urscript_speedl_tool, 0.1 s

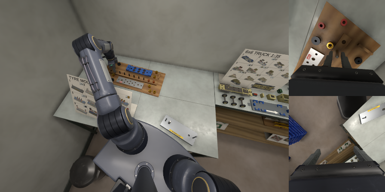R 558 416 -13, 1 100 0, -62 0 78, 110. L -257 736 660, 0 100 0, -18 0 98, 27. Base. Head 35 61. Camera 1574, 0 88 48, 100 0 0

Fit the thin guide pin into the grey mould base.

speedl(in_tool([0.000, 0.000, 0.000, 0.00, 0.00, 0.00]), a=5) # right
rq_move(0) # right
speedl(in_tool([-0.006, -0.012, -0.008, 0.00, 0.00, 0.00]), a=5) # left
rq_move(193) # left
set_base([0.000, 0.000, 0.00])
set_head([0.00, 0.00])
